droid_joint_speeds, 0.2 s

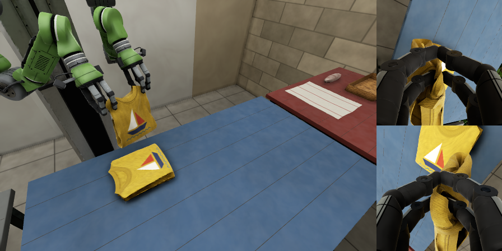R joints -30 -47 71 109 115 136 -30, 397 -82 263, 49 2 -87, -87 -3 -49, 0, tips 18 -3 147, 18 6 147, -18 8 147, -18 -11 148. L joints -30 -46 69 112 37 -138 -104, 393 91 263, 49 1 -87, 87 2 49, 0, tips 18 3 146, 18 -6 148, -18 -9 148, -18 8 148. Torso joints 766. Base. Camera 884 -308 612, -42 62 -67, 82 58 2

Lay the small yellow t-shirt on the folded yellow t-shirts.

[-0.01, 0.01, 0.00, -0.01, -0.01, 0.00, 0.00, 1.00, 0.000, 0.000, 0.000, 0.000, 0.000, 0.000, 0.000, 0.000, 0.000, 0.000, 0.000, 0.000, 0.01, 0.00, 0.00, 0.00, 0.00, 0.00, -0.01, 1.00, 0.000, 0.000, 0.000, 0.000, 0.000, 0.000, 0.000, 0.000, 0.000, 0.000, 0.000, 0.000, 0.000, -0.070, -0.222, 0.21]
